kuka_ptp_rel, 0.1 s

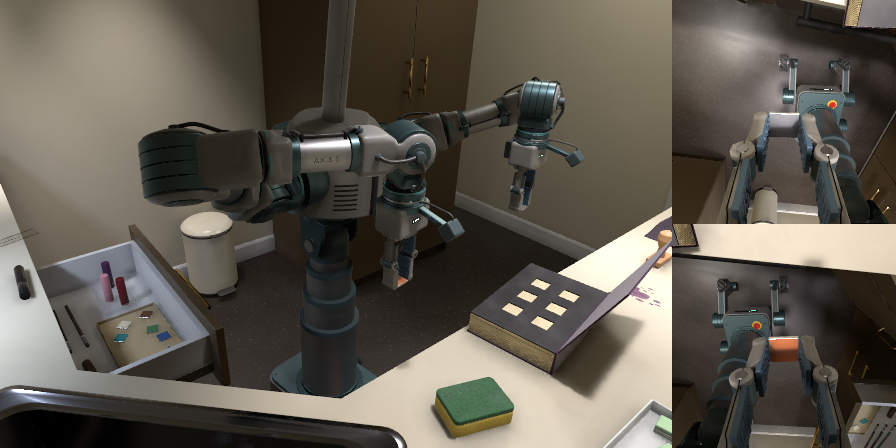R joints 143 50 -114 121 122 -88 64, 383 -203 290, -1 0 -100, 0 -100 0, 25. L joints 121 54 -87 122 114 -101 71, 383 207 291, 0 -1 -100, 1 -100 1, 25. Torso joints 266. Base. Camera 812 -763 743, -64 62 -46, 70 72 0

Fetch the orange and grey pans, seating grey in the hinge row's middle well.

R: GRIP(15.4)
L: PTP_REL {A1 -0.38, A2 -1.28, A3 -0.14, A4 -1.11, A5 -0.47, A6 0.28, A7 0.05}
L: GRIP(15.5)
